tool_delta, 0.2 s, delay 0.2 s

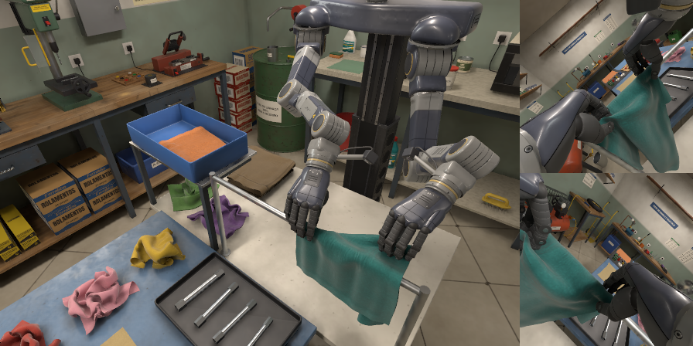R 89 513 483, -11 97 -22, -43 -24 -87, 18, tips 16 28 125, 21 63 127, 4 59 127, -13 56 122, -28 53 109. L 241 499 420, -31 93 -21, 78 37 51, 0, tips 17 -41 123, 21 -58 125, 4 -54 126, -12 -52 121, -28 -53 110. Base. Camera 845, -3 58 81, 100 5 0

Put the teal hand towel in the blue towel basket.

R501498500500500500485t501516496i500489497m501492497r501497499l500501500 L500499494499500500555t498530501i500477499m500472499r499471501l500473500 B500500500
